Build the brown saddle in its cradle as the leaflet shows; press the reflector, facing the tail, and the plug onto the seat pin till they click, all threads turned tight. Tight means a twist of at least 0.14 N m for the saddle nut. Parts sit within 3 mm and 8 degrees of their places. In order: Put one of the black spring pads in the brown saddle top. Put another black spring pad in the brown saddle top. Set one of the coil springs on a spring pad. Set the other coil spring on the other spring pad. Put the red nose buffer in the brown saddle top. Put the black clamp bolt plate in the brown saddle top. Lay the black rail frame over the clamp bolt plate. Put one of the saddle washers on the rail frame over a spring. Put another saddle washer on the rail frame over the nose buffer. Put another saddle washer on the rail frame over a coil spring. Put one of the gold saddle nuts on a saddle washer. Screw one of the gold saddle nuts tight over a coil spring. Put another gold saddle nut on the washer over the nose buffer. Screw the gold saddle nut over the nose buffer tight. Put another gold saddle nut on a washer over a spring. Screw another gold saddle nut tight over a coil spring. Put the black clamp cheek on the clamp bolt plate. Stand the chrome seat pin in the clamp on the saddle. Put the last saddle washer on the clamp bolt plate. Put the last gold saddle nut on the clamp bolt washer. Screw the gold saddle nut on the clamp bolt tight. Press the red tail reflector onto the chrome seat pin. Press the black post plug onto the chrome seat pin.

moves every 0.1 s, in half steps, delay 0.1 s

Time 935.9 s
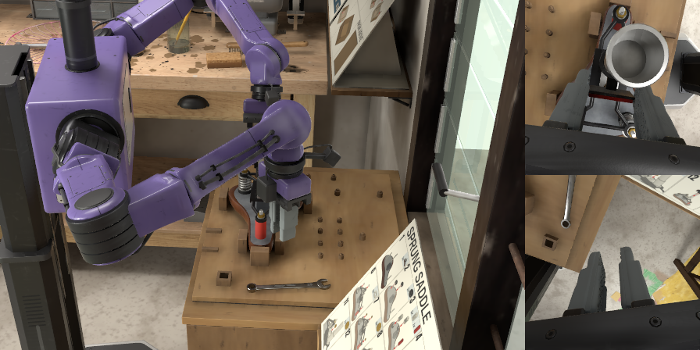C532 R511694505500600500553500415019e446652453 L502704585498592461400501506047e464634677

L499498499
L499496499
hold
hold
hold
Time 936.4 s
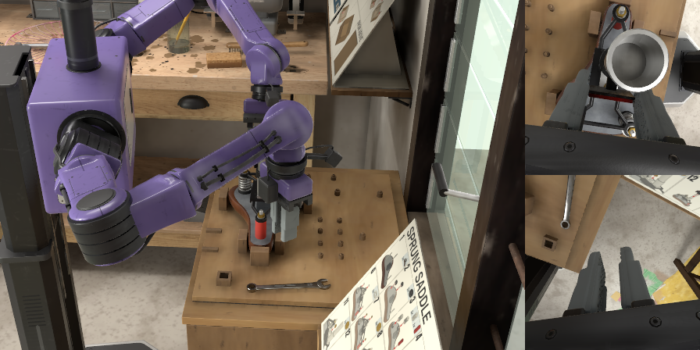C532 R511694505500600500553500415019e446652453 L502704585498593463400500506047e464634677

hold
L500496500499500501513
hold
L500498500
hold
hold
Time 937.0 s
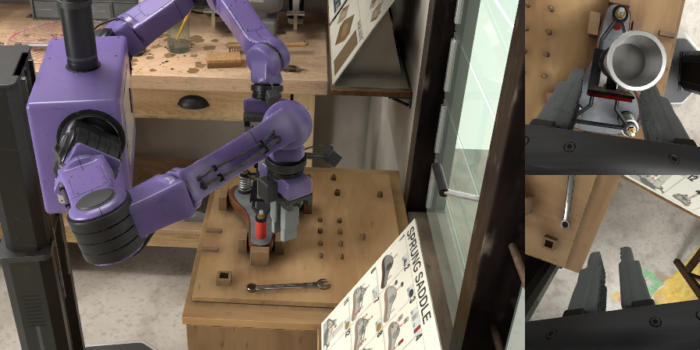C532 R511694505500600500553500415019e446652453 L502703585497593462400500506060e464634677

hold
L501484518
L502472540
L504468571504494499500
L503482593510488499496
L503518605517478500500
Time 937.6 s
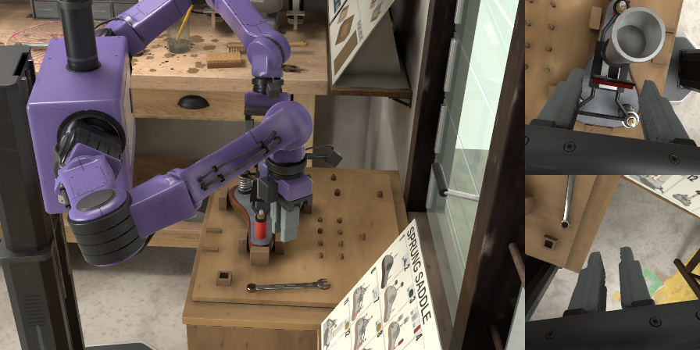C532 R511694505500600500553500415019e446652453 L503700589498593462400500506060e461633680

L500554605523470501500
L499580600527464502500
L499592598528462503495
L498596599530462505500
L496596600530462505500
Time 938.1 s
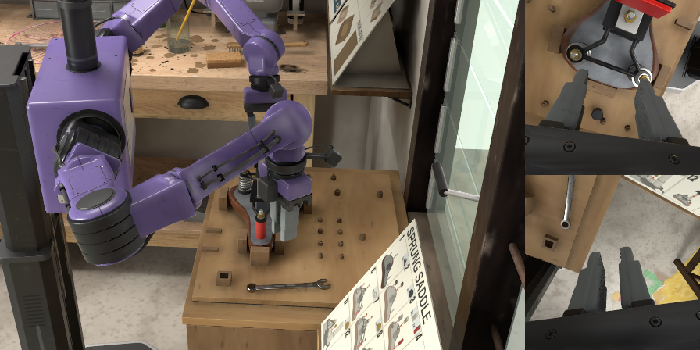C532 R511694505500600500553500415019e446652453 L503709609503597475401500487051e454633688

L496596600530462508500e503500500
L495592596528464509496
L497580583524468508500
L496566568520474506500
L498542544513482505500
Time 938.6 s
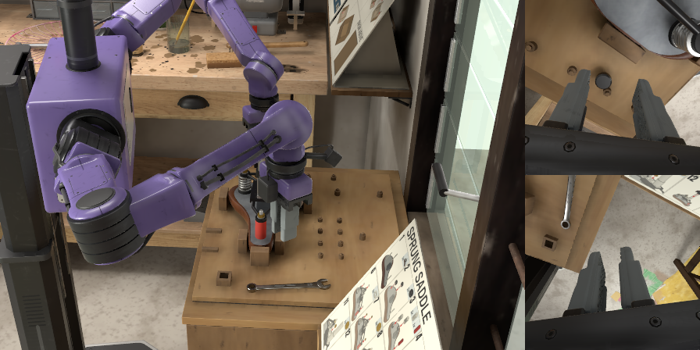C532 R511694505500600500553500415019e446652453 L503727628502600494407500463047e455634689

hold
L498508510
hold
hold
hold
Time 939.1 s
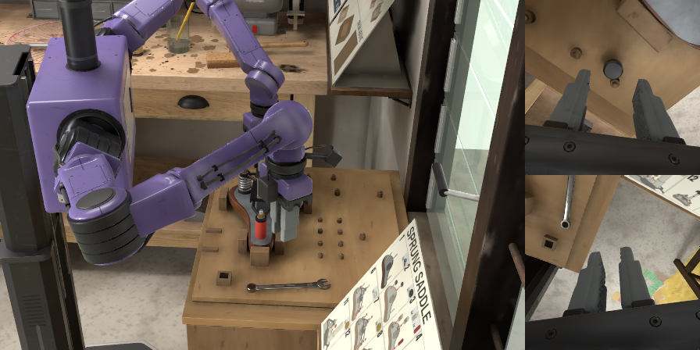C532 R511694505500600500553500415019e446652453 L502732633500600500410500456047e456635689

L500520500500500500492
L499540499500502500490
L499552499
L499552499
L500544500
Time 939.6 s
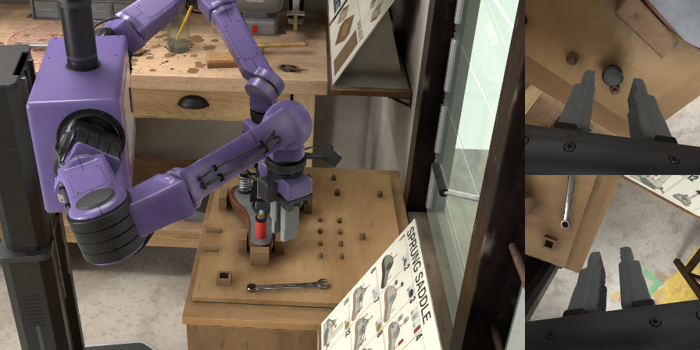C532 R511694505500600500553500415019e446652453 L502738633500600500410500456037e458637688

L497534500
L500520500
hold
L500504500
L500502500501500499477
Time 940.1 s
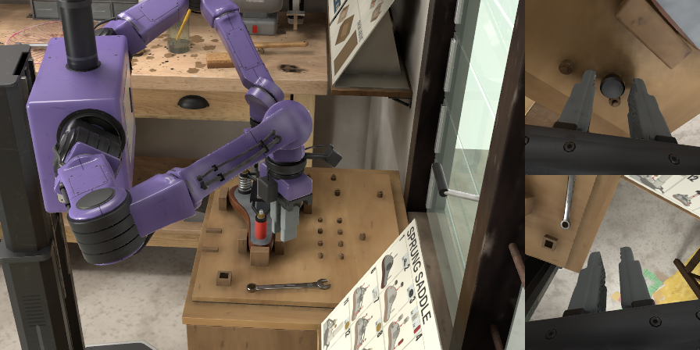C532 R511694505500600500553500415019e446652453 L502743633500600500410500456037e460640687

hold
hold
hold
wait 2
L500476500
L499452499
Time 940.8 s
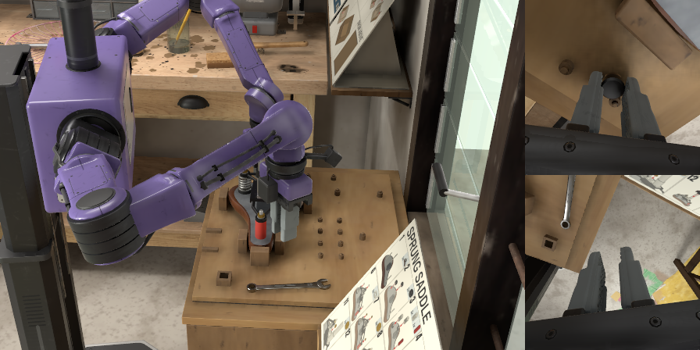C532 R511694505500600500553500415019e446652453 L502743633501600501410501456024e460639687

L499418490
L498396477
L498380460
L497372445
R500500500 L496370435
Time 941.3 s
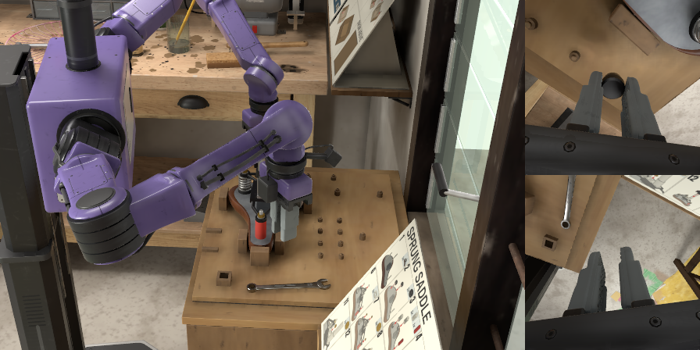C532 R511694505500600500553500415019e446652453 L502726629501600500410501456024e456633687

L497370431
L497370428
L498370425
L496374421
L496378415e494450436
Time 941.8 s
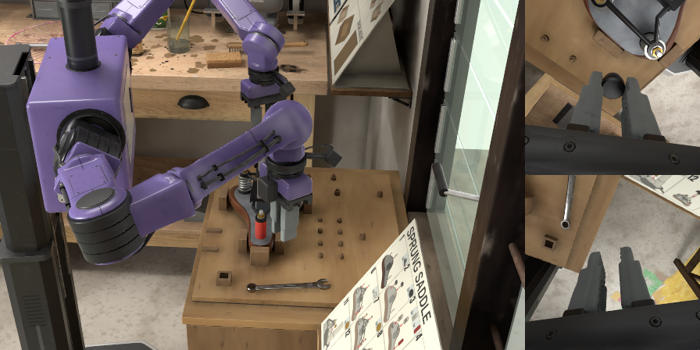C532 R511694505500600500553500415019e446652453 L502701616501600501410501456024e453623681

L497388404
L495396394
L494408384
L494416381
L495432391
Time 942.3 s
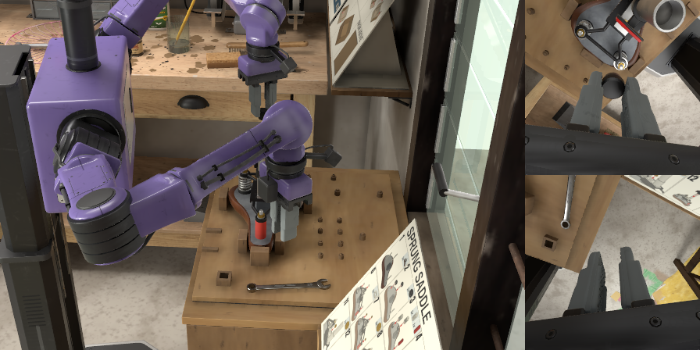C532 R511694505500600500553500415019e446652453 L501680596501600501410501456024e454614666

L496446409
L497466442
L499482470
hold
hold
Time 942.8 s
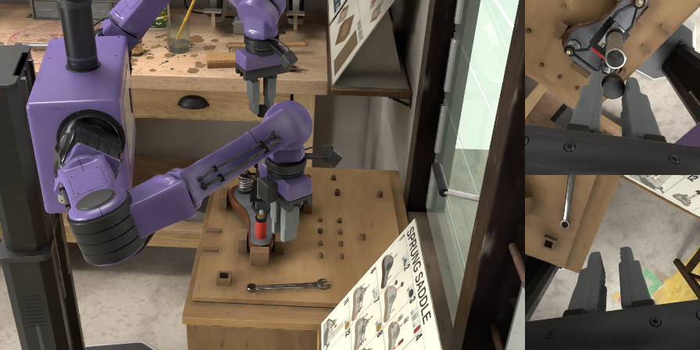C532 R511694505500600500553500415019e446652453 L500671582501600501410501456024e455611653

hold
hold
L502504496494500497500
L503508492489498494500
L506512489483498491500
L507514487480498491500
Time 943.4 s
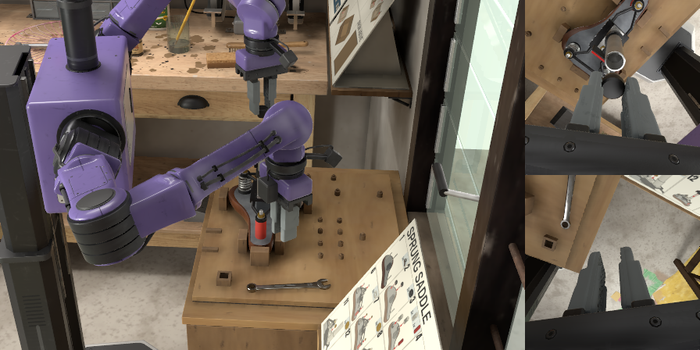C532 R511694505500600500553500415019e446652453 L501671581502600499410501456024e456612654

L507512487480500491500
L505514487483500491500
L503516492487500493500
L502518493
L500518497496500498500
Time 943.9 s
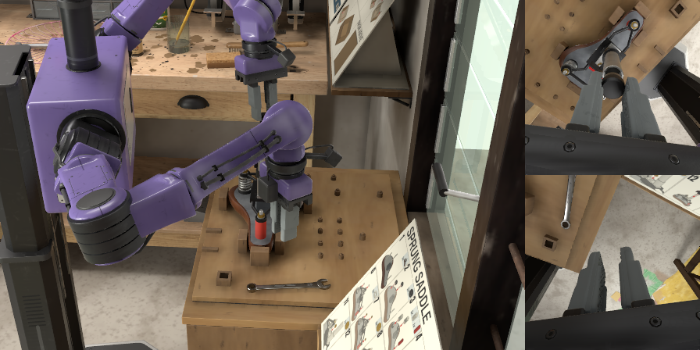C532 R511694505500600500553500415019e446652453 L502674579508599487410501455024e457614659

L499514501
L498510504
L498506504501500501500
L499504501506500503500
L500502500510500504500
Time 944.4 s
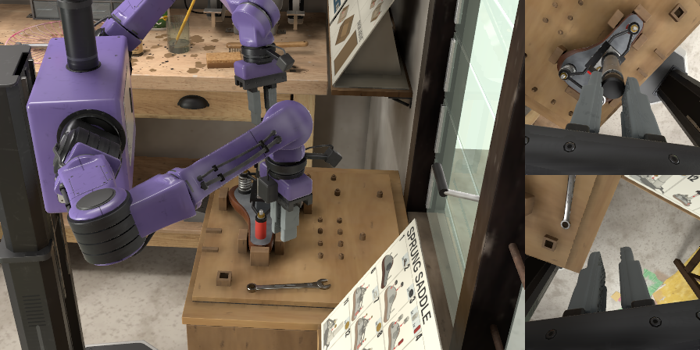C532 R511694505500600500553500415019e446652453 L502677579508599485410501455024e457615661

L500502497511500506500
L501502499513500505500
L501502499513500505500
L500502500513500505500
L500502500511500506500
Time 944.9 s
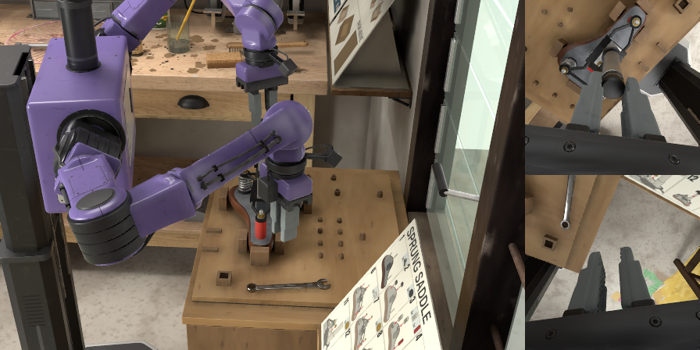C532 R511694505500600500553500415019e446652453 L502677579505600492410501456024e458614656

L501504499510500504500
L501506499510500504500
L500508497508500503500
L501506499506500503500
hold
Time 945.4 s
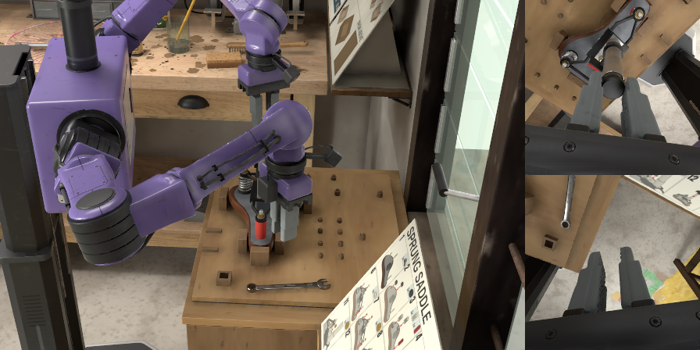C532 R511694505500600500553500415019e446652453 L502678579502600499410501456024e459614651

hold
hold
L500506500
L500510500
L500514500
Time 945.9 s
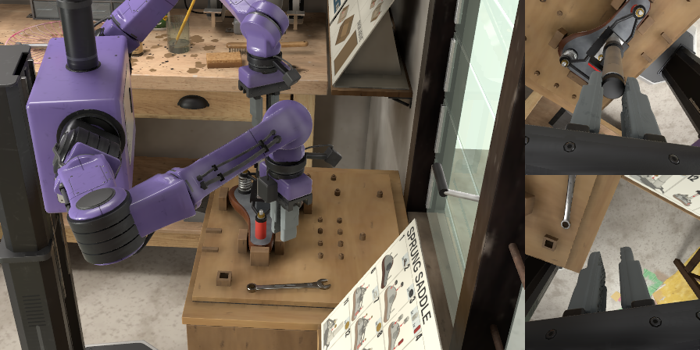C532 R511694505500600500553500415019e446652453 L502679579501600501410501456024e459614650

L501516499
L501518499e502500496
L501520499
L501520499
hold
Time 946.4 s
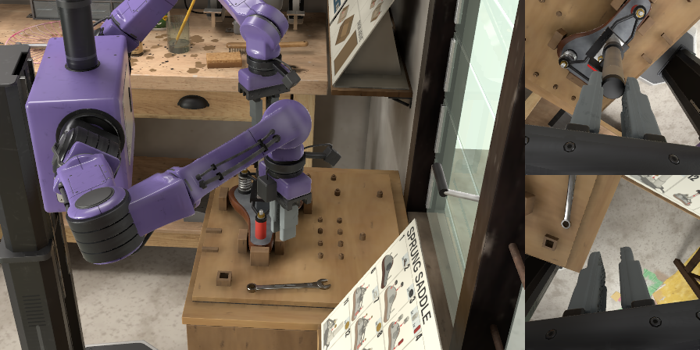C532 R511694505500600500553500415019e446652453 L502680579501600500410501455024e459614650

hold
hold
L501514499
L501508499
L501502499
L501496499
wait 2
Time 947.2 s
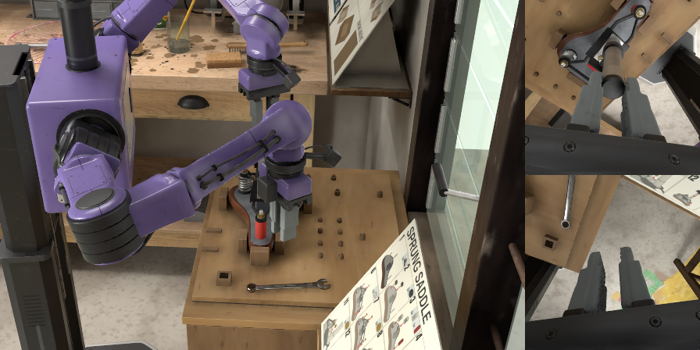C532 R511694505500600500553500415019e446652453 L502680579501600501410501456024e459614650

hold
hold
L500500500500500500500
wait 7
L500500500500500500511
hold
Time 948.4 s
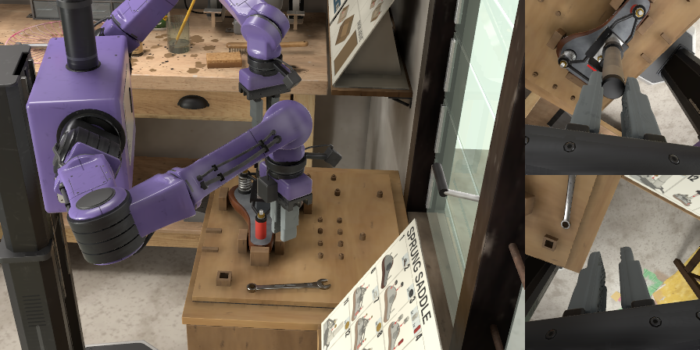C532 R511694505500600500553500415019e446652453 L502680579500600500410500455024e459614650

hold
hold
L499492501
L500466506501498499500
L498444518501496499500
L492452558501486499500
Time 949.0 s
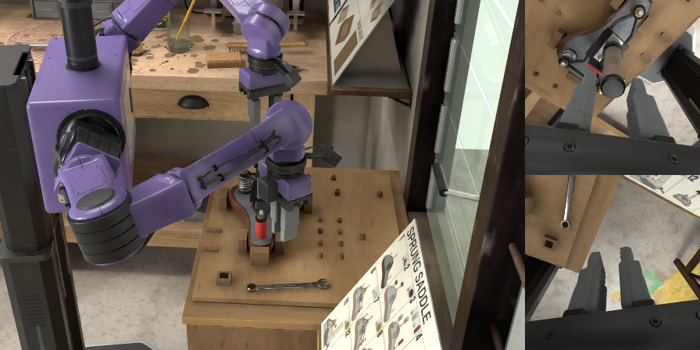C532 R511694505500600500553500415019e446652453 L502679579500600500411500455035e459614650

L486476599500478500500
L483506633500470500500
L482524647500468500500
L481532651500466500500e444508615
L480536649501466501500
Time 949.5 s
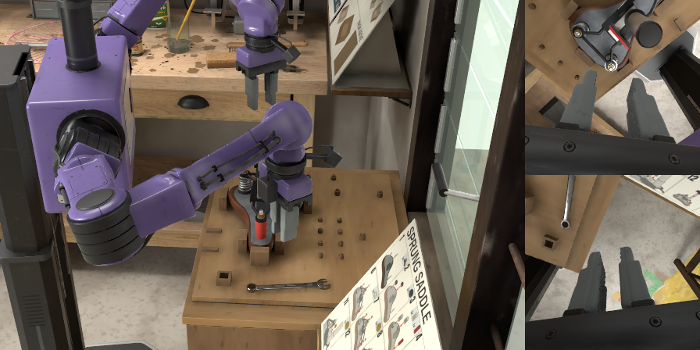C532 R511694505500600500553500415019e446652453 L500675596501600500418501443035e452612665

L480536647501466501500
L478536648501466501500
L480536649501466501500
L481536651501466501500
L480536649501466501500
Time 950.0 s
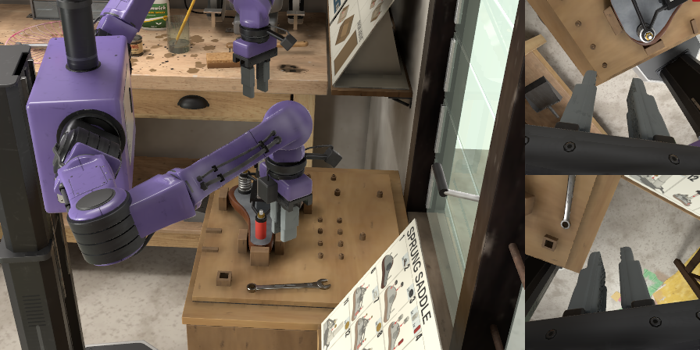C532 R511694505500600500553500415019e446652453 L496681625501600500433501426035e439616686

L480536649501466501500
L480536649501466501500e427576583
L480536649501466501500e432600585
L481538648501466501500e439620581
L481538645501466501500e443626568
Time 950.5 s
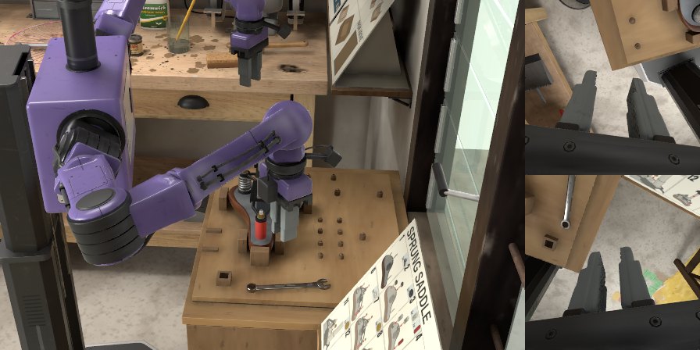C532 R511694505500600500553500415019e446652453 L493688654501600500451500413035e425629703

L483534627501470501500e449614551
L486526604501476501500e458592534
L490518568503484500500e473556518
Le487526507
hold
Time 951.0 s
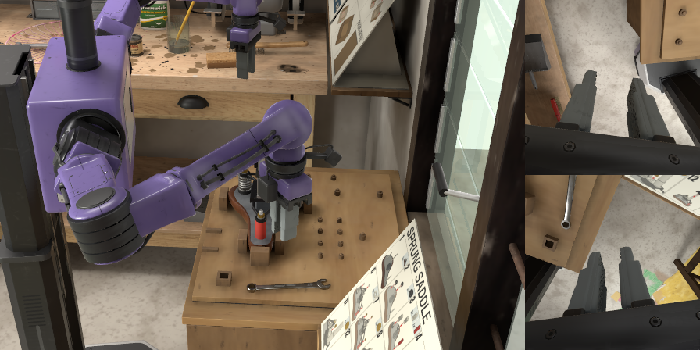C532 R511694505500600500553500415019e446652453 L490694677500600499468499405035e415649713

hold
L499500501501500501500
hold
hold
hold
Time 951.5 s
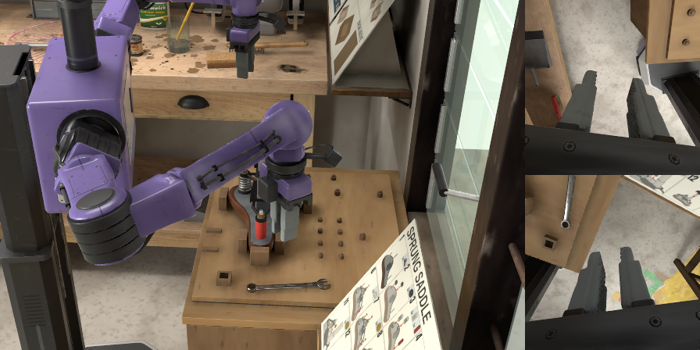C532 R511694505500600500553500415019e446652453 L490694679500600500469500405035e414650714

hold
hold
hold
hold
hold
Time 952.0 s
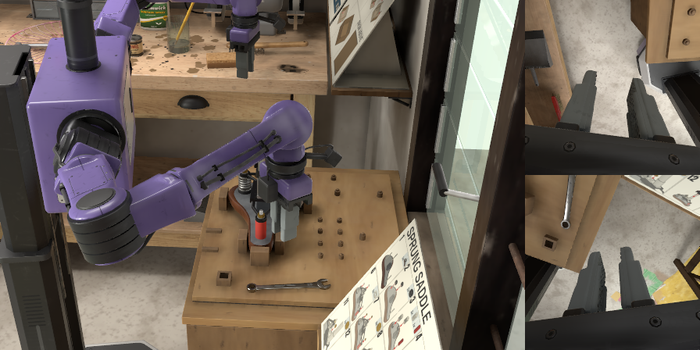C532 R511694505500600500553500415019e446652453 L489694679500600500469500405035e414650714

done
